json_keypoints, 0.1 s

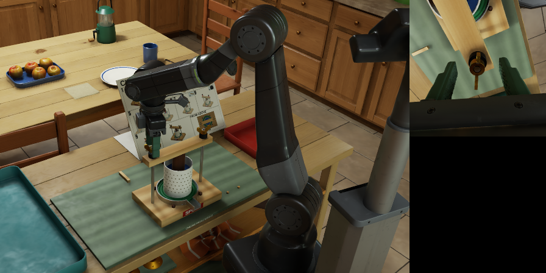R 443 231 256, 0 0 -100, -100 8 0, 56. Base. Camera -659 626 1044, 75 -38 -54, -42 -91 6
{"arm": {"points": [443.1, 231.8, 376.4, 480.9, 228.3, 256.4, 405.5, 234.4, 256.4]}, "base": [0.0, 0.0, 0.000]}

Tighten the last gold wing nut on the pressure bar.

{"arm": {"points": [443.6, 231.7, 376.8, 478.0, 247.2, 256.8, 409.5, 215.4, 256.8]}, "base": [0.0, -0.1, 0.000]}
